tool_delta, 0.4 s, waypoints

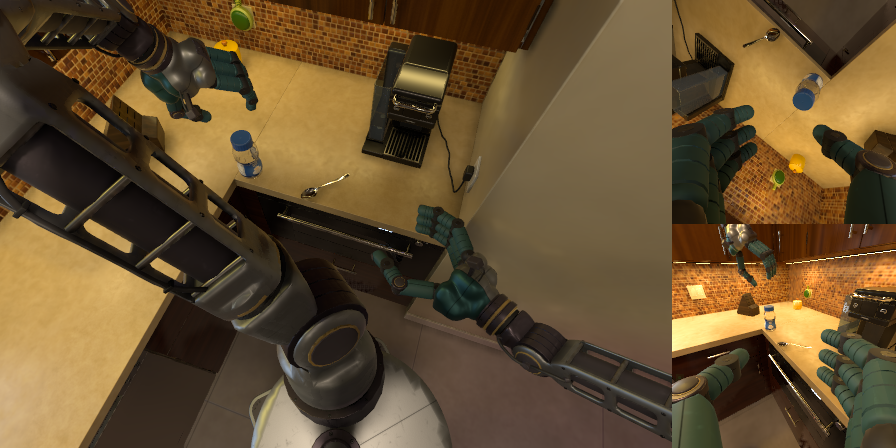R 165 777 369, -65 17 74, 76 2 65, 122, tips 0 -76 232, 37 74 235, 0 74 235, -37 74 235. L -292 673 713, 27 89 38, -89 38 -26, 99, tips 0 65 232, 37 -62 235, 0 -62 235, -37 -62 235. Camera 1008, 0 88 47, 100 0 0

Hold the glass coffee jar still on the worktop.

R492483603503500500501t500499500i500501500m500501500r500501500 L497505521486514547505t500502500i500497500m500497500r500497500
